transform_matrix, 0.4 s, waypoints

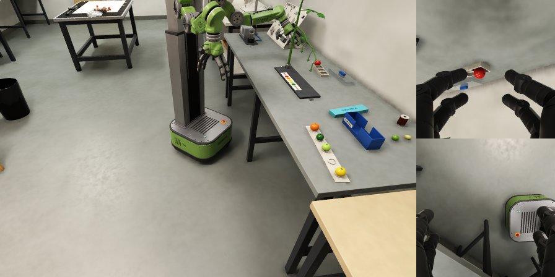R 430 -418 973, -1 0 -100, -100 4 1, 126, tips 18 -74 147, 18 74 147, -18 74 147, -18 -74 147. L 526 459 896, 72 -4 -70, 5 100 0, 47, tips 18 31 146, 18 -32 147, -18 -31 147, -18 31 146. Base. Camera 1073 -1296 1456, -47 61 -63, 80 61 -1
right matrix: -0.041 -0.999 -0.006 0.430 -0.999 0.041 0.000 -0.418 0.000 0.006 -1.000 0.973; gripper: 0.126; thumb: 0.018 -0.074 0.147; index: 0.018 0.074 0.147; middle: -0.018 0.074 0.147; ring: -0.018 -0.074 0.147
left matrix: -0.694 0.051 0.718 0.526 0.035 0.999 -0.037 0.459 -0.719 -0.001 -0.695 0.896; gripper: 0.047; thumb: 0.018 0.031 0.146; index: 0.018 -0.032 0.147; middle: -0.018 -0.031 0.147; ring: -0.018 0.031 0.146
base: 0.000 0.000 0.000

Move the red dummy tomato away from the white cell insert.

right matrix: -0.042 -0.999 -0.003 0.428 -0.999 0.042 0.001 -0.418 -0.001 0.003 -1.000 0.974
left matrix: -0.692 0.051 0.720 0.524 0.035 0.999 -0.036 0.459 -0.721 0.000 -0.693 0.897; index: 0.018 -0.031 0.147; middle: -0.018 -0.032 0.147
base: 0.050 0.039 -0.001
